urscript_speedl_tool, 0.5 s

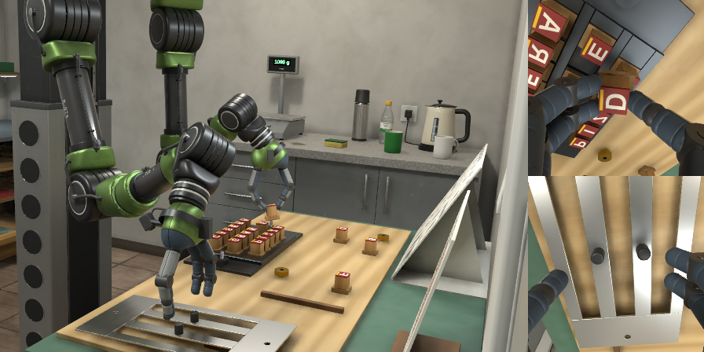R -105 368 841, 4 100 -2, 40 0 92, 81, tips 0 -50 145, 12 49 147, -12 49 146. L 35 334 1337, 10 99 -13, 99 -9 9, 19, tips 0 17 145, 12 -20 146, -12 -19 146. Base. Camera 442, 1 19 98, 100 -5 0

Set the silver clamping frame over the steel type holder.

speedl(in_tool([0.001, 0.000, 0.001, 0.00, 0.00, 0.00]), a=5) # right
rq_move(89) # right
set_thumb([0.000, 0.000, 0.000]) # right
set_index([0.000, 0.000, 0.000]) # right
set_middle([0.000, 0.000, 0.000]) # right
speedl(in_tool([-0.018, -0.039, 0.009, 0.20, 0.14, 0.56]), a=5) # left
rq_move(246) # left
set_thumb([0.000, 0.000, 0.000]) # left
set_index([0.000, 0.000, 0.000]) # left
set_middle([0.000, 0.000, 0.000]) # left
set_base([0.000, 0.000, 0.000])
